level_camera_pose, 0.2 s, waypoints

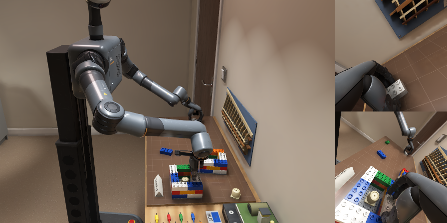R 123 720 1005, 0 100 -1, 7 1 100, 42, tips 17 17 124, 26 76 125, 6 76 125, -13 40 66. L 193 791 1678, 2 100 -1, -96 1 -27, 40, tips 17 -18 124, 26 -74 125, 6 -75 125, -13 -40 67. Base. Camera 825, 1 40 92, 100 -2 0
R531680501500600499507501600042t500500500i500500500m500500500r500500500 L548698669502600499404501473040t500500500i500500500m500500500r500500500 B500500500

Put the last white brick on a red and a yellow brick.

R531680501499600499507501600042r500500499 L548698670501600499403501474014t501489498i499507500m500507499r500500497
